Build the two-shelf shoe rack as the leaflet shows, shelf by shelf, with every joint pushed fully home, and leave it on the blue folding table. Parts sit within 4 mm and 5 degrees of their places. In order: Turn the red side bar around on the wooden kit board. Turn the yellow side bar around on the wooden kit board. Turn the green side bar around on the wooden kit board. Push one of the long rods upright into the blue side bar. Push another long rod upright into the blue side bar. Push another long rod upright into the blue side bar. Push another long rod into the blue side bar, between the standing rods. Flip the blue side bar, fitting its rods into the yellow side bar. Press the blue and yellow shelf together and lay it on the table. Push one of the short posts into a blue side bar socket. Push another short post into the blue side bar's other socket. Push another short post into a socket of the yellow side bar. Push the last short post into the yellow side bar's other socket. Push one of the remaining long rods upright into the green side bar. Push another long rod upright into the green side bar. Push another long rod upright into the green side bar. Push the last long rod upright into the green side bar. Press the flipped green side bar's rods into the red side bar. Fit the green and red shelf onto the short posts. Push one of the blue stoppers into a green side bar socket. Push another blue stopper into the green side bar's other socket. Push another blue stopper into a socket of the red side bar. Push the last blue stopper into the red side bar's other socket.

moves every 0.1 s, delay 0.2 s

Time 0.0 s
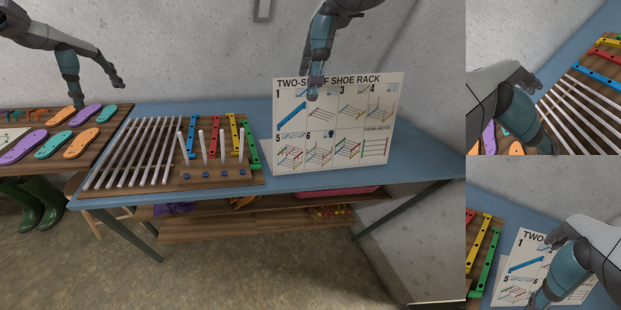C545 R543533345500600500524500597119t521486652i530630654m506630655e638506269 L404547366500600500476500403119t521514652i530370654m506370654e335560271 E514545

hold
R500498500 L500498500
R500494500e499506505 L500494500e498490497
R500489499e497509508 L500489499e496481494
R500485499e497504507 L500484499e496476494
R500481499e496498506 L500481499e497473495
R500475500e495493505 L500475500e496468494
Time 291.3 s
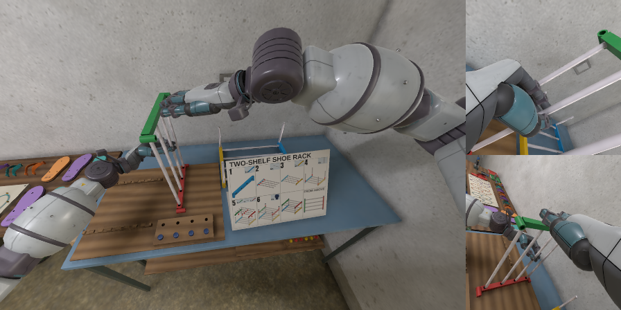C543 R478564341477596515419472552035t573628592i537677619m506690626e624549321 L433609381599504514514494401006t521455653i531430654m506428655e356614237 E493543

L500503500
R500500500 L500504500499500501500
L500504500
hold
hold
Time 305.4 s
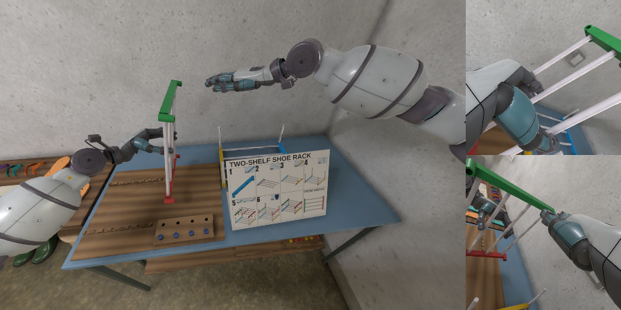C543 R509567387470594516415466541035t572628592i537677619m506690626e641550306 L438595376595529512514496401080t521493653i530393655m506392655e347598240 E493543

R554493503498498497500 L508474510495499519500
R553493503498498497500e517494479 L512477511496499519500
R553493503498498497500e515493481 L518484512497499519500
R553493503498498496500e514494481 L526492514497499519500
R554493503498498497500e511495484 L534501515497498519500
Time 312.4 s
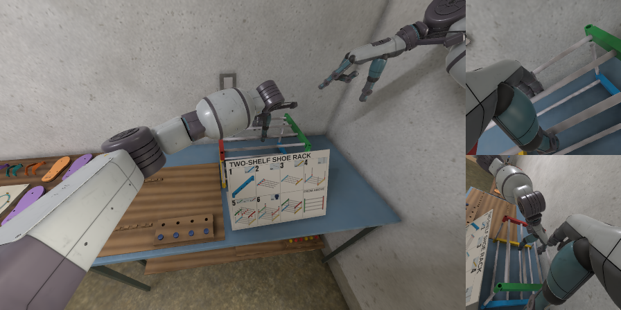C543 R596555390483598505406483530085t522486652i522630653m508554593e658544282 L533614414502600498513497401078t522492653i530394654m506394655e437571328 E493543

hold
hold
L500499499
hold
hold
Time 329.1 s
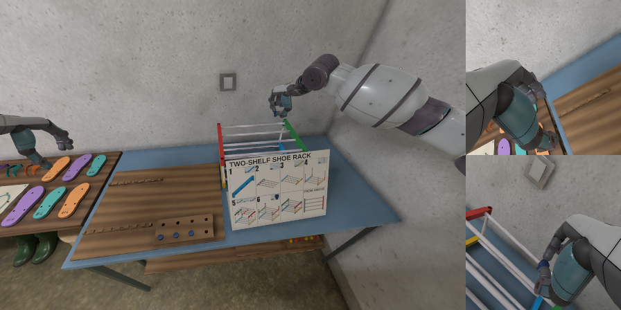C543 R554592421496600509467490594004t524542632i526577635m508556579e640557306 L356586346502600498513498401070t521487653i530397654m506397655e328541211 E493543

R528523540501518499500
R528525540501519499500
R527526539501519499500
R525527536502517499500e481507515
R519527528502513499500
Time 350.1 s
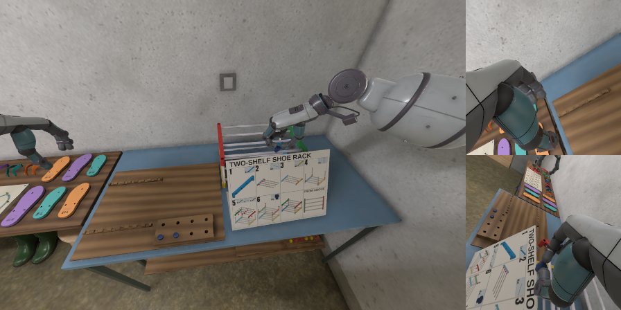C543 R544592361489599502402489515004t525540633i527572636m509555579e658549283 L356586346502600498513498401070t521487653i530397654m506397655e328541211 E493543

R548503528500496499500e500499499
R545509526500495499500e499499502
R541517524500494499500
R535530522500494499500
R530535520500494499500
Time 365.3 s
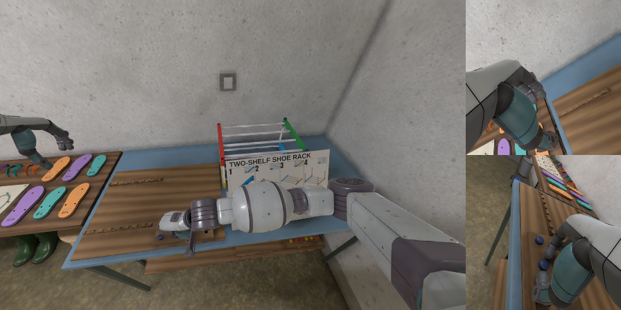C543 R445664311491600502405490531015t524533633i526583635m509555592e590608317 L356587346502600498513498401070t521487653i530397654m506397655e328542211 E493543

Ri501495500
Ri501495500
Rt500501500i501495500
Rt500502500i499500500
Rt500503500i500501500
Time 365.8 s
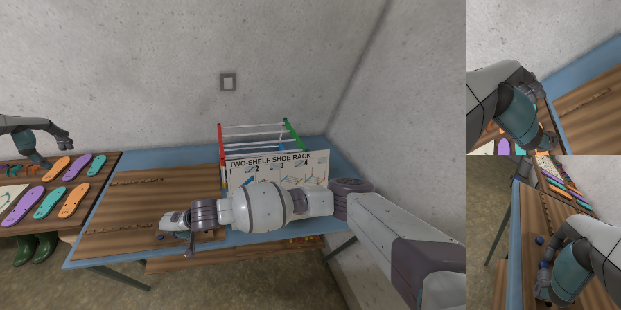C543 R445664311491600503405490531007t524538633i527576635m509555592e590608317 L356587346502600498513498401070t521487653i530397654m506397655e328541211 E493543

R501500500t500504500
R501501500t500499500i500499500
Rt500500499i500496498m500500499
Rt500501499i500494498m500499496
Rt500503499i501495498
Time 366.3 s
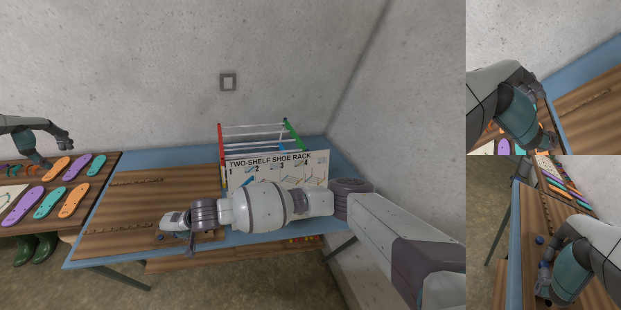C543 R445664311491600503405490531005t524540633i526576635m509555592e590608317 L356587346502600498513498401070t521487653i530397654m506397655e328541211 E493543

R500501500m500500496
R501502500m500500496
Rm500500496
R501501500m500500496
Rm500500496
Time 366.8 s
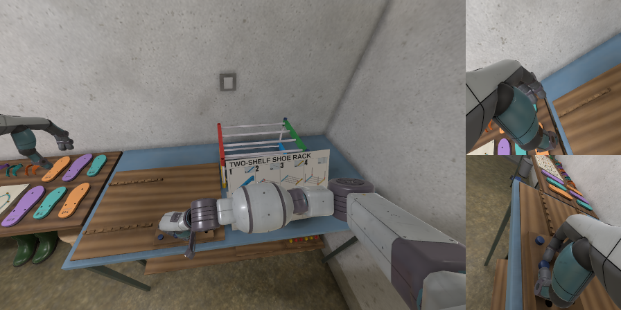C543 R445664311491600503405490531004t524541632i527575635m509554586e590609317 L356587346502600498513498401070t521487653i530397654m506397655e328542211 E493543

hold
Rm500500496
hold
hold
R500499500m500502498
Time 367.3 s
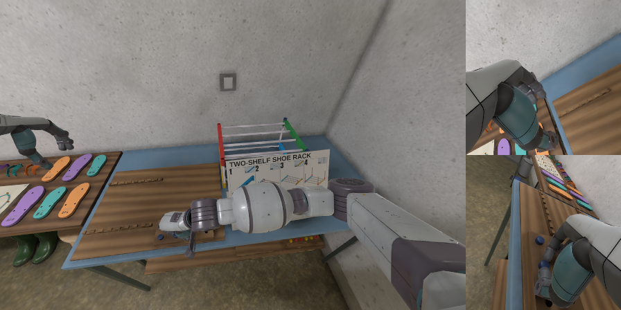C543 R445664311491600503405490531004t524541632i527575635m509554580e590608317 L356587346502600498513498401070t521487653i530397654m506397655e328541211 E493543

R500497500
R501491500
R501483501
R502475507500502500500
R504470515500504500500
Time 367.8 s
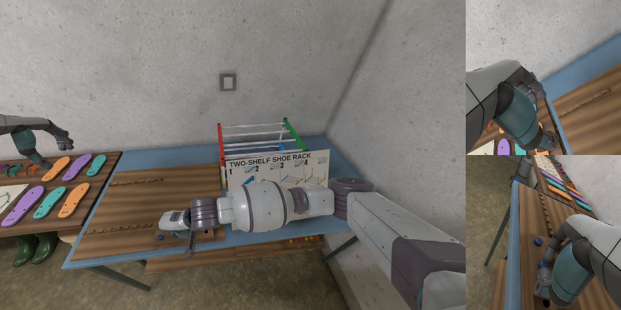C543 R445660311490600503405490531005t524540633i527575635m509556578e590607317 L356587346502600498513498401070t521487653i530397654m506397655e328541211 E493543

R507469527500507500500t501504499e507481510
R510471537500509500500e509480509
R512472545500511500500e510481508
R513475546500512500500e509483506
R513475546500512500500e508483506
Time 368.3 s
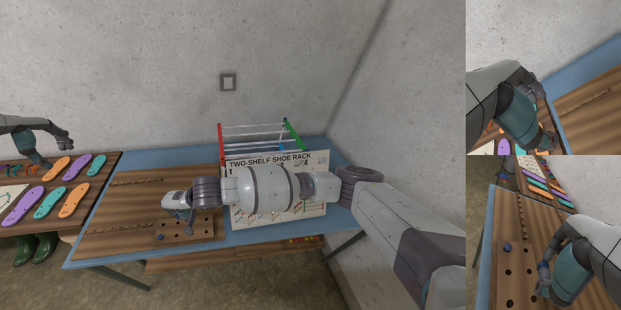C543 R450644327491599504411490544005t524540633i527575635m509556578e594598322 L356587346502600498513498401070t521487653i530397654m506397655e328542211 E493543

R512474547500512500500e506483506
R512475546501512500500e504484506
R513475546501512500500e503484507
R513475547501512500500e502485507
R513475547500512500500e500485507
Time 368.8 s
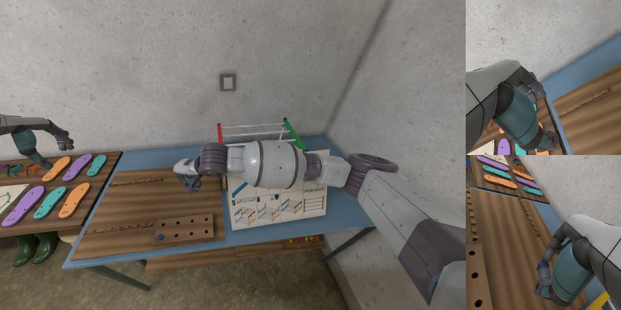C543 R457631352492599506423490563004t524540633i527575635m509556578e597589325 L356587346502600498513498401070t521487653i530397654m506397655e328542211 E493543

R512474546500512500500e498484507
R512475546501512500500e497484507
R512475546501512499500
R513476547501513499500
R513481547501514500500
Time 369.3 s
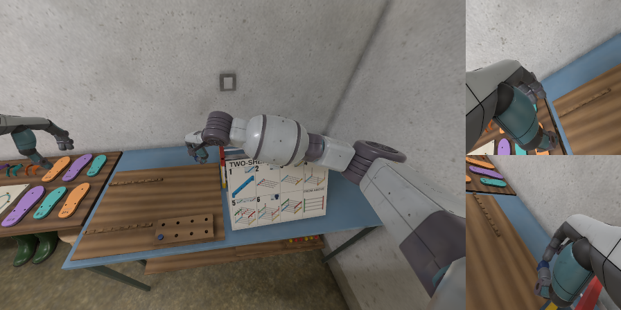C543 R464617378493599508439490578004t524540633i527575635m509556578e596581329 L356587346502600498513498401070t521487653i530397654m506397655e328542211 E493543

R513487548501515500500e490491507
R512493548501517500500e487492508
R513498549501519500500e484495508
R513501549501519500500e482497507
R512500549501519499500e479496508
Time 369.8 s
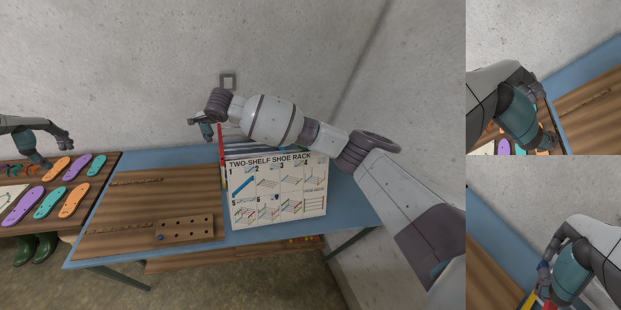C543 R471611404496600509465490593004t524540633i527575635m509556578e590576333 L356587346502600498513498401070t521487653i530397654m506397655e328542211 E493543

R512500549501519499500e476495508
R512502548501519500500e474495508
R512500548502519500500
R512503544501518499500
R509509534501513499500
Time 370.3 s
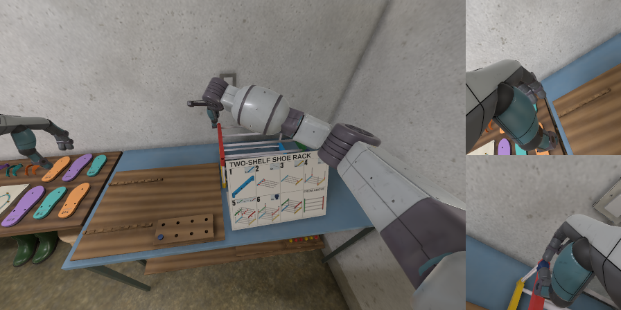C543 R479610430499600510499490600004t524540633i527575635m509556578e577573338 L356587346502600498513498401070t521487653i530397654m506397655e328542211 E493543

R505513523502509499500
R502513511
R501510503
R500506499501500500500
hold
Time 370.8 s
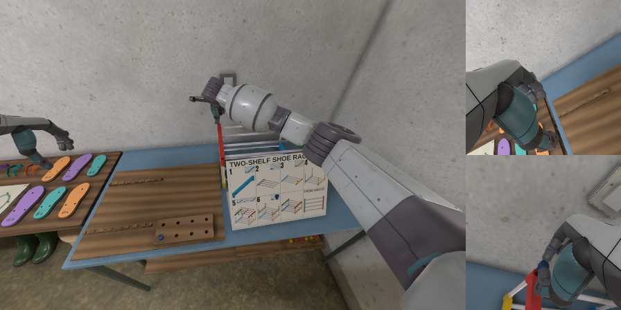C543 R482615441502599510514490599004t524540633i527575635m509556578e569574339 L356587346502600498513498401070t521487653i530397654m506397655e328542211 E493543

hold
hold
R501502500
R502502499
R501503498
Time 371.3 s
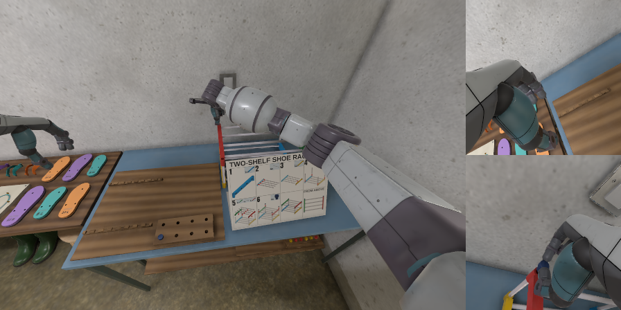C543 R482616441502599511514489598004t524540633i527575635m509556578e570575338 L356587346502600498513498401070t521487653i530397654m506397655e328542211 E493543

R501503499
R501504500
R500503501e500498501
R500503500
R500501500
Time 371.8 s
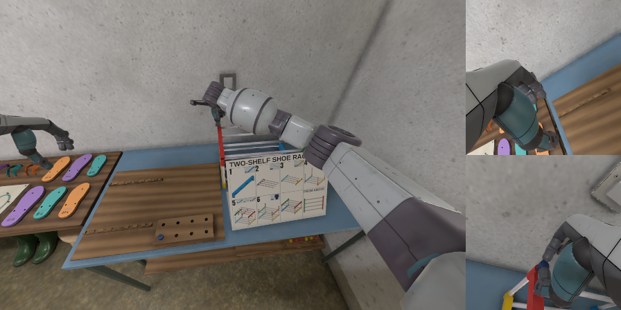C543 R482618441502599511514489598004t524540633i527575635m509556578e570575338 L356587346502600498513498401070t521487653i530397654m506397655e328542211 E493543

R500501500
hold
Rt501504498i500497500
hold
Rt502506497i501495499m500499501
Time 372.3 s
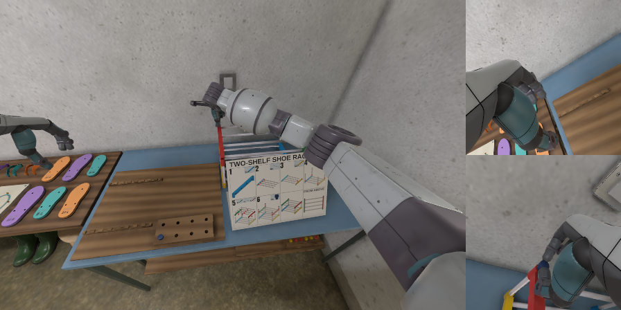C543 R482619441502599511514489598005t524540633i527575635m509556578e570575338 L356587346502600498513498401070t521487653i530397654m506397655e328542211 E493543

R500502500t502513494i502487494m500499503
R500504500m500499502
R500504500t500504498i500496498m500501500
R500503500t500499500i500501500m500501498
R500502499i500502500
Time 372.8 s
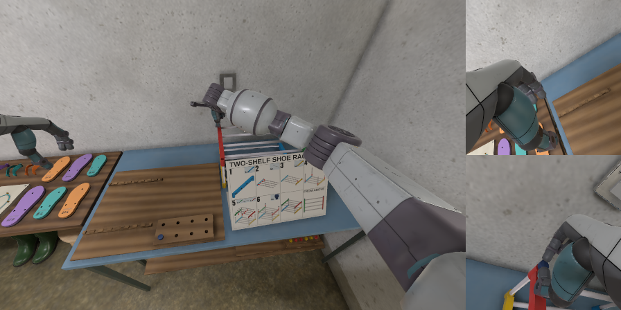C543 R482620441502599511514489598004t525541633i527574636m509555580e570576338 L356587346502600498513498401070t521487653i530397654m506397655e328542211 E493543

Rt500499500i500502500
R500498500t500499500i500502500
R500495500t500497500i499503500
R500493501497500500500t500496500i499504500
R500493501495500500500t500498500m500499506
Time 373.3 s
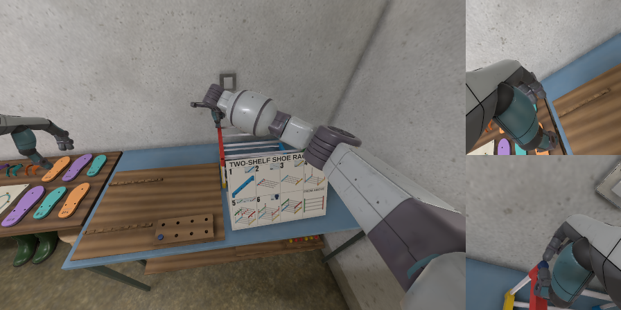C543 R482619441502599511514489598008t525539633i526578636m509556579e570576338 L356587346502600498513498401070t521487653i530397654m506397655e328542211 E493543

R500496501493500501500t500499500m500498509
R500500501493500501500m500499510
R500500501495500501500m500500507
Rm499500505
Rm499500504
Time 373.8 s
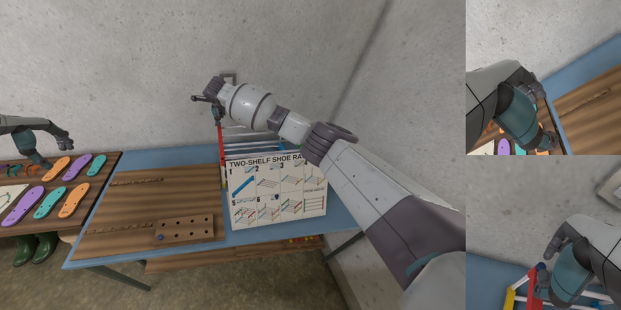C543 R482618441500600500514500599011t524536633i526581636m509554589e567573339 L356587346502600498513498401070t521487653i530397654m506397655e328542211 E493543

Rt500501500i501497499
Rt500504500i501494499
hold
Ri500495500
Rt499502500i500495500
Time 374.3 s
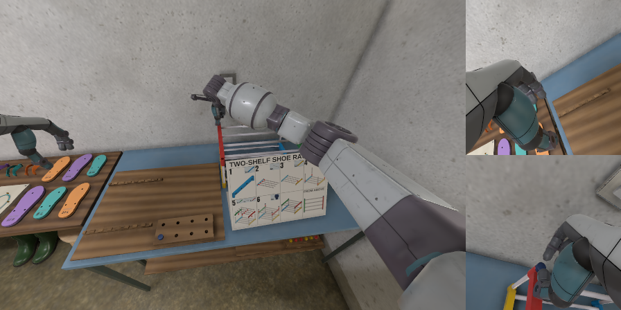C543 R482618441500600500514500599006t525539633i527576635m508554593e567573339 L356587346502600498513498401070t521487653i530397654m506397655e328542211 E493543

hold
Rt500503500i501495500
Rt500503500i500495500
Rt500504500
Rt500504500i500495500
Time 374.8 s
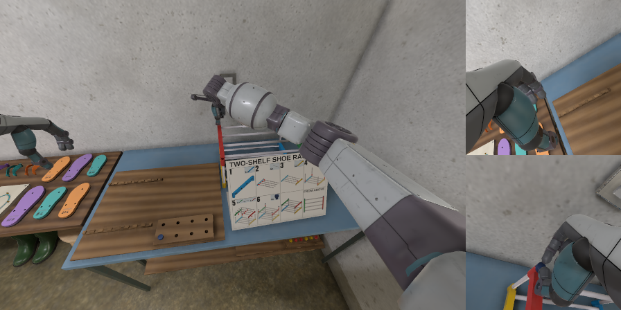C543 R482618441500600500514500599000t524543633i527570635m508554593e567573339 L356587346502600498513498401070t521487653i530397654m506397655e328542211 E493543

Rt500504500
Rt500504500
Rt500504500i500499500
Rt500504500
Rt500501499i500498499
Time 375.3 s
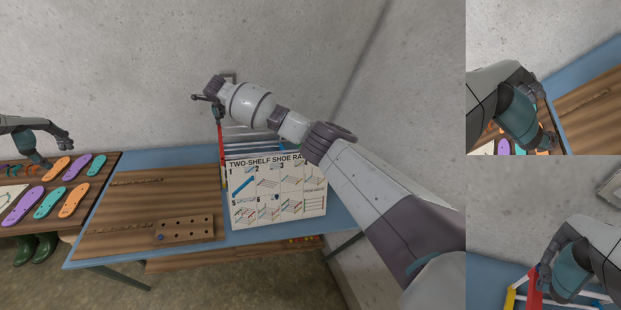C543 R482618441500600500514500599000t524548633i528566636m508554593e567573339 L356587346502600498513498401070t521487653i530397654m506397655e328542211 E493543

Rt501501499m501500497
Rm501499496
hold
R500503500t500502499i500498499m500500496
R500506500
R500508500m500501497
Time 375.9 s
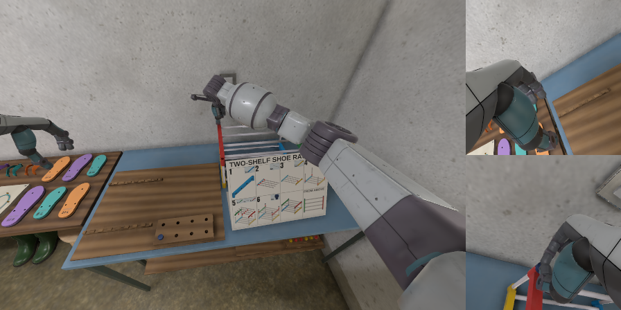C543 R482618441500600500514500599000t524548633i528565636m509554588e567573339 L356587346502600498513498401070t521487653i530397654m506397655e328542211 E493543

R500509500
R500511500
R500513500t502510496i502491496
R500515500t503518491i503484491m500500499
R500516500t504522487i504480487m500500497
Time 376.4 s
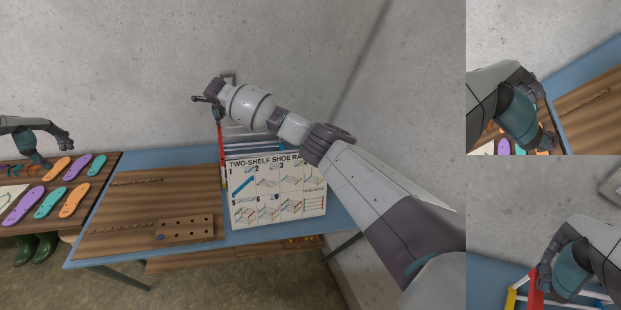C543 R482619442499600501514499599000t524549632i528564634m509555586e567574340 L356587347502600498513498401070t521487653i530397654m506397655e328542212 E493543

R500516500m500500496
R501516500t504521488
R501517500m500500497
Ri504481488m500501497
hold
hold
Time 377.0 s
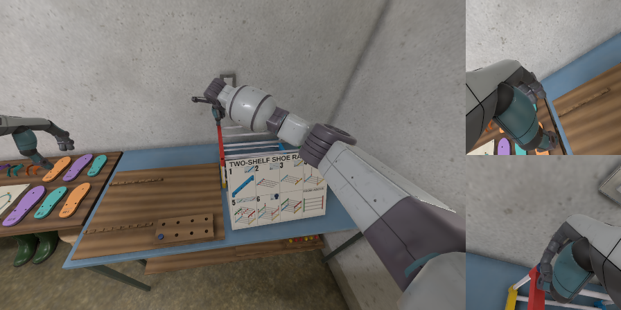C543 R482620442499600501514499599000t524550631i529563633m509555581e567575340 L356587347502600498513498401070t521487653i530397654m506397655e328542212 E493543

R501515500t503518491i503484491
R501513500t503514494i502487494m500501499
R501507500t502510496i501490496
R500499498t502508497i501492497m500500499
R496491492499498499500t501502498i498499499m500499503
R492483483500494499500t500492501i494512501m500499507
